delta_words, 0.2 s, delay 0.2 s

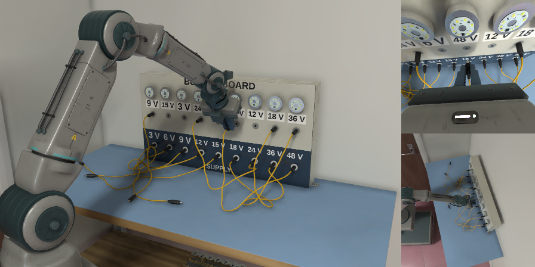R 83 351 1234, 30 77 57, 89 0 -47, 10. Base. Camera 545, -1 29 96, 100 2 0

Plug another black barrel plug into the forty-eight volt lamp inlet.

R right 2 away 5 tipaway 0 close 10 B500500500
